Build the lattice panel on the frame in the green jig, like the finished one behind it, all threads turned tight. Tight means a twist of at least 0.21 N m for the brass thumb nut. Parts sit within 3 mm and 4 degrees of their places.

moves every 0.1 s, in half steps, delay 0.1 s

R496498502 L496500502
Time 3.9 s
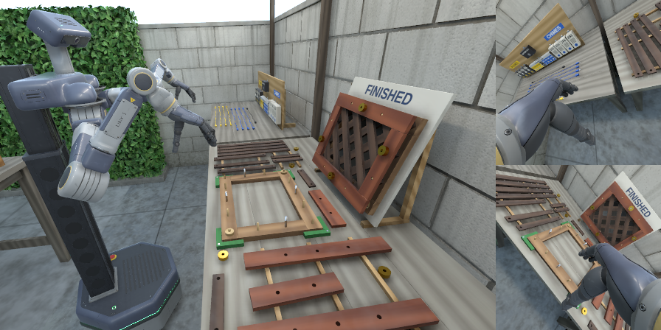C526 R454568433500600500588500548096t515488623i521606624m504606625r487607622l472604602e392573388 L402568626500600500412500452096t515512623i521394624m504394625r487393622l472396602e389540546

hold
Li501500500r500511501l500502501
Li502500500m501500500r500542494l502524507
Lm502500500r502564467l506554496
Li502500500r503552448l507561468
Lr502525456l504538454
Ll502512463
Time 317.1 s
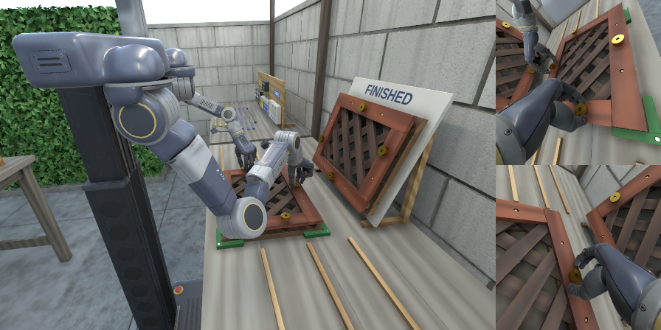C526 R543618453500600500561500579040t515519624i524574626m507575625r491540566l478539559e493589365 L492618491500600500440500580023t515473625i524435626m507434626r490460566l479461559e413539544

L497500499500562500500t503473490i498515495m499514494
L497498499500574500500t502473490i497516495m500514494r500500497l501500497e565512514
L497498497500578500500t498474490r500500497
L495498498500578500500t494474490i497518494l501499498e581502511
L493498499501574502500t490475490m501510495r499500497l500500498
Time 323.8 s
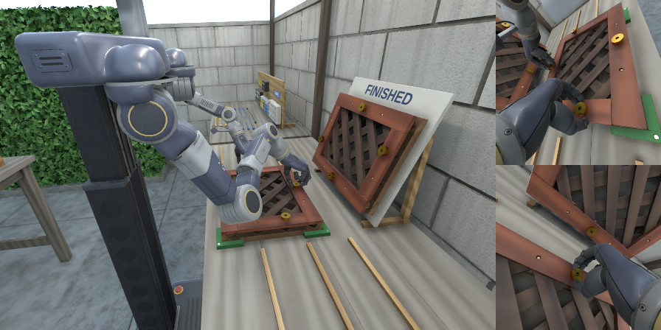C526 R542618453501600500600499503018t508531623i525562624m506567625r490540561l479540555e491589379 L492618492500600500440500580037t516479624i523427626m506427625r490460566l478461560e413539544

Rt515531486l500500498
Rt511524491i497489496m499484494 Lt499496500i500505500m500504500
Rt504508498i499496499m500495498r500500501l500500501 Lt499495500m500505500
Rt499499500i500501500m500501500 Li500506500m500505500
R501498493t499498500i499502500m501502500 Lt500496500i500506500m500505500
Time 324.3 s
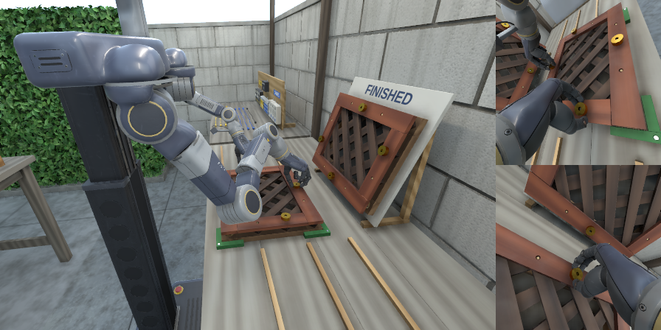C526 R542618452500600501600499503019t509531623i526563625m506568625r490540560l479540554e491589379 L492618492500600500440500580030t515476624i523431626m506431625r490460566l478461560e413539544

Rt500497500i499503500m500503500 Lt500496500i500506500m500501500
Rt500496500i499503500m500504500 L499498498t500496500i500500499
Rt503491501i499506500m500505500r500500502l500500502 Lt501500500i500503499m500502499
Rt505493501i499506500m500502500r500501504l501499503 Lt501488497i499508498m500508498r500500499l501500499
Rt505495501i499504500l501499504 Lt502476492i498515496m500513495r500500497l501500497
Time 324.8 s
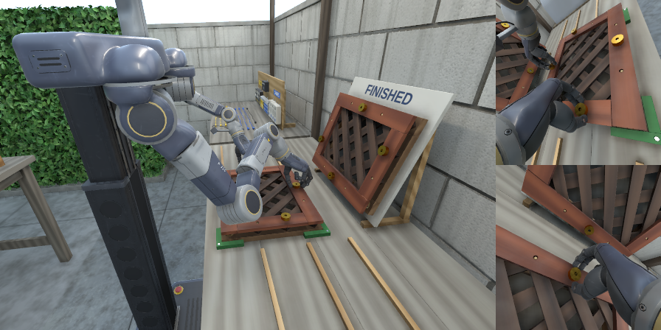C526 R542618451500600500600500502033t510523624i525570625m506573625r490540562l478540556e491589379 L492618491500600500440500580025t515473624i524434625m506433625r490460566l478461560e413539544

Rt504499500r500500503 Lt503468487i497519494m499516493
R497498499500494500500t502500500l500500502 Lr500500497l501500497
R497498499500466500500r500500501 Lt503472489m499514494r500500497l501499497
R498500501500434500500r500500501 Lt503478493i499514496m500511496
R498500501500416500500 Lt503479493r500500497l500500498
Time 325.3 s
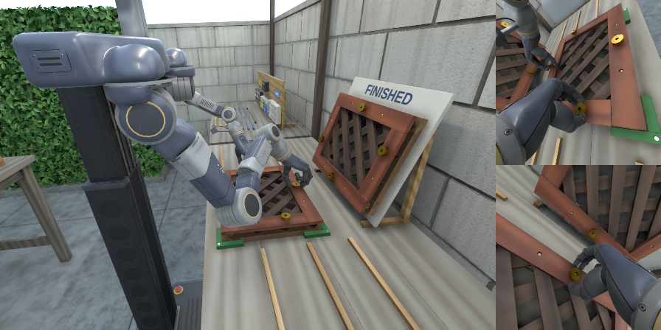C526 R542618452500600500598500520037t514521624i524573625m506573625r490540565l479539559e491590377 L492618491500600500440500580020t514470624i523435626m505435625r490460561l479460555e413539544

R499498498500412500500e502498449 Lt503477492i498516495r500499497l500500498
R499498498502424499500 Li497515495l500500498
R499496498502444499500 L497500499500504500500t503476491m500512495r500499498l500499498
R497498499502468499500 L497500499500532500500t503475491i497516495r500499498
R499500498500486500500 L495498498502562499500
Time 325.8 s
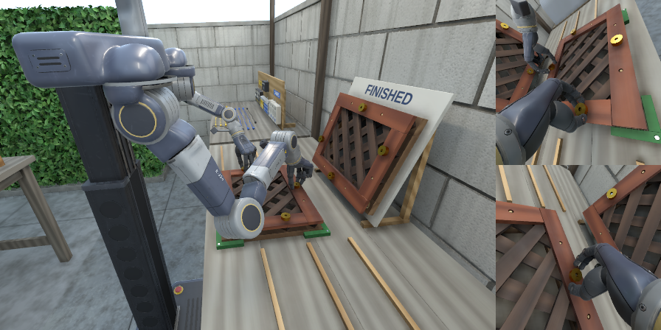C526 R542617452500600500565500576037t514521624i524573625m506573625r490540566l479539559e491590366 L492618491500600500444500583020t515471624i524435626m505436625r490459558l479460552e413539544

R499500498500494500500 L493498499500576500500t502472489i497518494m501514494r499499499l500499499e567508515
L492498497501578502500t499470487i497520492m501515493r499499499
L490498498501580502500l500499499
L493498499500574500500t492471488i497520493m500514494r500499499e581500507
L496498502500546500500t491472488i497518494
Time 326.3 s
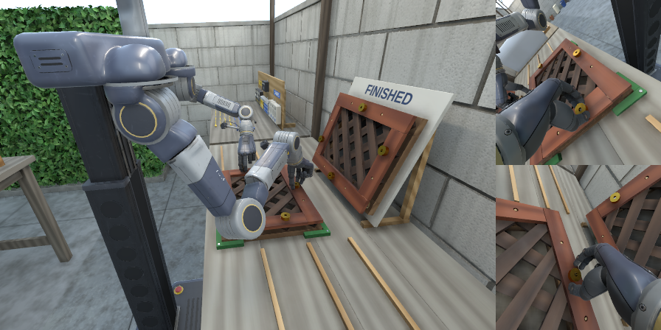C526 R542618452500600500561500579037t514521624i524573625m506573625r490540566l479539559e492589365 L492618491501600500510500599016t525469623i524436625m505437625r490458556l478458551e430542547

Lt489472488
L498498501503504501500t487473488m502514493
hold
Lt486473488
Rt501504500i500496500m500496500 Lt493480492i498513495m501511495
Rm500495500 Lt495493498i499505499m500504499
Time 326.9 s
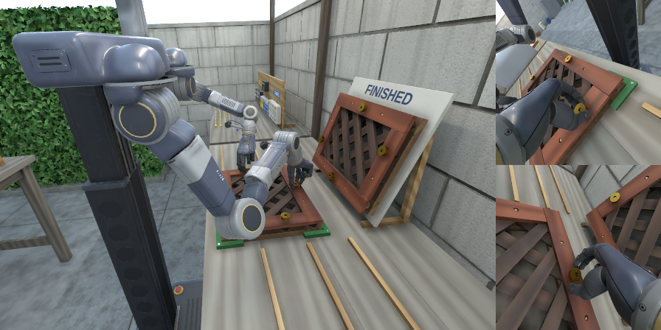C526 R542618452500600500561500579037t514521624i524573625m506573625r490540566l479539559e492589365 L492618491500600500523500597016t525467623i524437625m505436625r490457556l478458551e436541547

R497498499t501504500i500495500m500495500 Lt500501500i500499500m500499500
Rt500504500i500495500m500495500 L502498499t500502500i500498500m500498500
Rm500495500 L504500498t499503500i500497500m500497500
R497500499t500503500i500495500m500495500 Lt499504500i499496500m500496500
Rt501500500i500499500m500499500 Lt494510501i499492500m501492500r500500503l500502504
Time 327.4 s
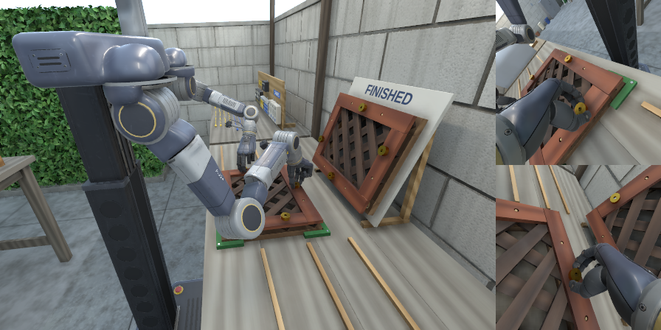C526 R542617452500600500561500579025t515526624i524566625m506566626r490540566l479539559e492589365 L492618492500600500524500597022t526470623i525433626m504433625r490457556l478458551e437541547

Rt501511498i499495499m500495498r500500499l500500499 L501498497t491510501i499493499r500501503l500501503
R497500497501506502500t502521494i498491497m500491496r500500497l500500497 Lt492506501i500496499m502497500r500502507l501502506
R497500497501534502500t503528490i498487496m500487494l501500497 Lt495502500r500501504
R498500496500562500500t503523492i498489496m500489495r500500497 L497498497t497500500i500501500l500500503
R498498496500574500500t504520494i498489497r500500497l501501498 Lr500500502l500500502
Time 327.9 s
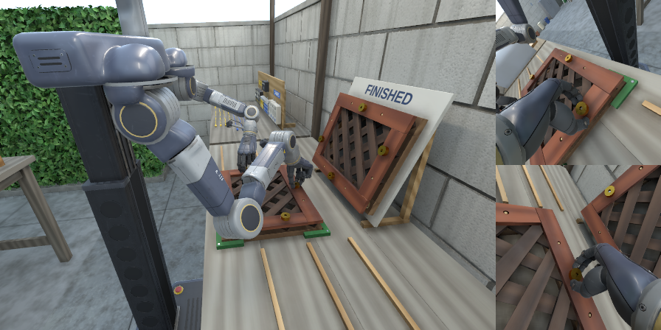C526 R542618452499600500574500567020t513529624i524564625m507565625r490540563l479539557e490590366 L492618492500600501524500597037t517479624i524426625m506427625r490459562l479461557e438541547

R499498498500578500500t507522493i498488496m499487495l500500498e506496541 Lr500500502
R501498497500580500500t510524492i498487496m499484494r500500497l500500498 Lr500500502
R498498496499574498500t513526491i497487496r500500497l500500498 Lr500500502l501500501
R497498497499546498500t516526491l500501498
Rt518526491i496486495r500501498l500501498
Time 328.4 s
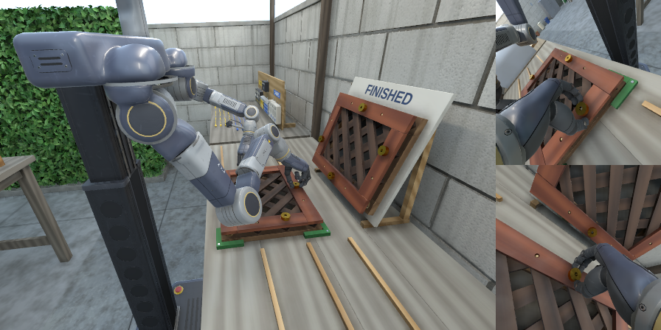C526 R542618451501600500600499505016t506531623i524564625m507561625r491540559l479540554e491590377 L492618491500600501524500597037t515479624i524427625m506427625r490459565l479461559e438541547

R495496504i497485495m499490496r499501498l500501498 Lr500501501l500500501
hold
Rt517525490i497484494r499501499l500501499
hold
L498500501
Rt518525490i498483494r500502499
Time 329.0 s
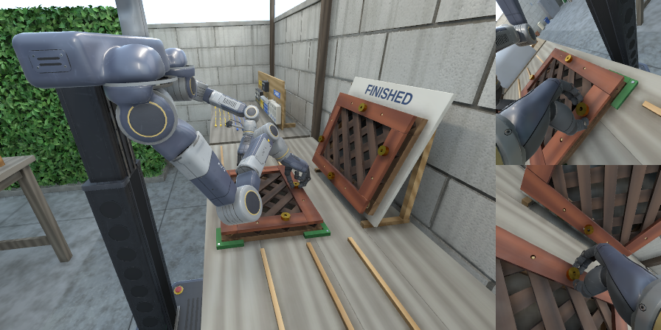C526 R542618451501600500600499502015t509532623i523565625m506559624r490541557l478541551e491589379 L492618491500600501524499597037t515479624i524427625m506427625r490460566l479461560e438541547

L496500502
hold
Rt518525490m499493496
hold
Rt510513496i498491497m500497498
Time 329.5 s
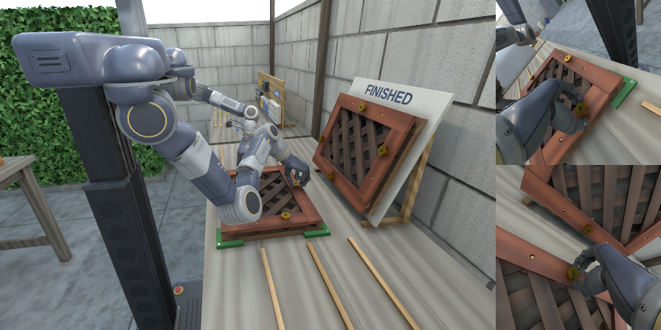C526 R542618451501600500600499502015t510532623i524565625m506558624r490543556l478542551e491589379 L492618492500600501524499597037t515479624i524427625m506427625r490460566l479461560e437541547

Rt499500500i500499500m501501501
Rt499499500i500501500m501503501
Rt500498500i500502500m501504501
Rt501497500i500503500m501505501
R497498508503498501500t502492500i499507499m501513501r500499502l500499501
Rt504490501i499507500m500514501r500500504l500498504
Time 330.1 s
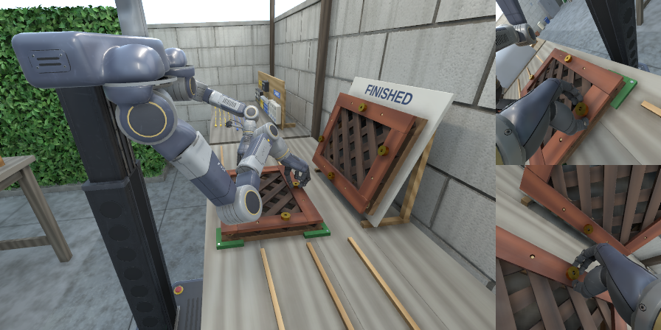C526 R542618451501600500600499501021t509529623i525568626m506561624r490543556l478542551e491589379 L492618492500600501524499597037t515479624i524427625m506427625r490460566l479461560e437541547

Rt504493501i499503500m500513501r500499503l500499503
Rt503497500m500504500r500498506l501499505 L498498496
R498498496t502500500m500499500l501499504
Rr500500503l501499504
R498500501r500500502
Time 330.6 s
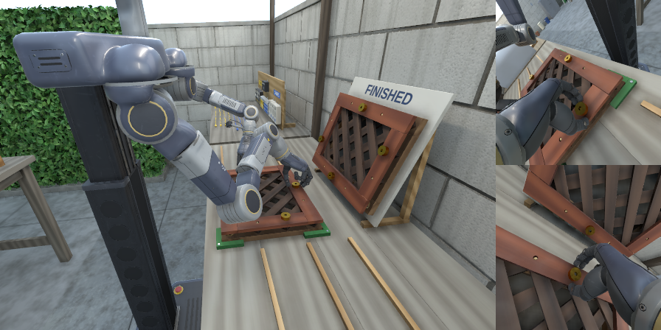C526 R542618452500600500600500502038t514520624i524573626m507575625r490540563l479539557e491589379 L492618492500600500524500597037t515479624i524427625m506427625r490460566l479461560e437541548

Rr500500502l500500502
Rl500500501
hold
Rr500500501
hold
R499498498 L497498497500482500500
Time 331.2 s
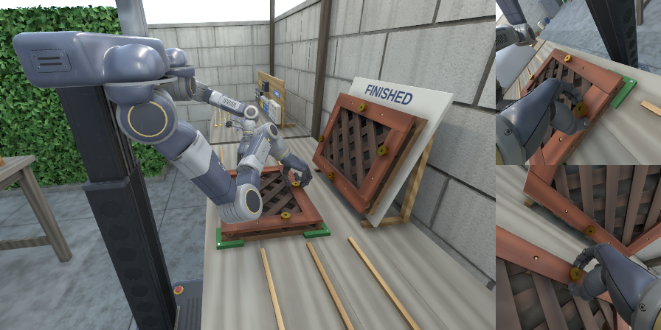C526 R542618452500600500600500502038t515520624i524573626m507573625r490540566l478539560e491589379 L492618492500600500524500597037t515479624i524427625m506427625r490460566l479461560e438541547

L495498498500450500500e443498498
L496500500499424498500
L496498500499412498500e409494486
L497498497500418500500
L498498496500434500500
